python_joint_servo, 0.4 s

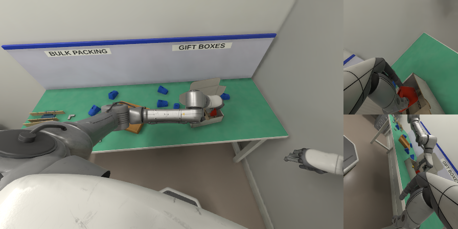R joints -2 80 -19 122 95 -42 -63, 464 -401 114, 27 -1 -96, 19 98 4, 25, tips 14 22 134, 16 80 135, 7 47 80, -11 43 71. L joints 41 26 -63 95 15 -44 24, 659 -37 81, 34 -5 -94, -55 80 -24, 14, tips 15 -29 134, 16 -69 135, 7 -49 68, -11 -46 60. Torso joints 666. Base. Head 20 54. Camera 124 22 700, 55 21 -81, 34 -94 0
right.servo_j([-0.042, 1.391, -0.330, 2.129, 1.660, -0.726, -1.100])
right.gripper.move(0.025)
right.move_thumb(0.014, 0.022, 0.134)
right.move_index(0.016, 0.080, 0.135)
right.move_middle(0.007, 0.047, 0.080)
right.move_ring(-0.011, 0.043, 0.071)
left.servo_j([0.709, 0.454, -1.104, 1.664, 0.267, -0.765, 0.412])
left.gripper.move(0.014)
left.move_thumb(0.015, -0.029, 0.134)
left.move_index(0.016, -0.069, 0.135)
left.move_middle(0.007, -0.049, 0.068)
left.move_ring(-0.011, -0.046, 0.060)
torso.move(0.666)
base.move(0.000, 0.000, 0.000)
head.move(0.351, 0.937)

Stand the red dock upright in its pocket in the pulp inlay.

right.servo_j([-0.042, 1.390, -0.330, 2.129, 1.661, -0.727, -1.101])
right.move_index(0.016, 0.079, 0.135)
right.move_ring(-0.011, 0.044, 0.071)
left.servo_j([0.699, 0.449, -1.100, 1.648, 0.255, -0.742, 0.410])
left.gripper.move(0.000)
left.move_thumb(0.016, -0.049, 0.128)
left.move_index(0.020, -0.050, 0.129)
head.move(0.349, 0.937)
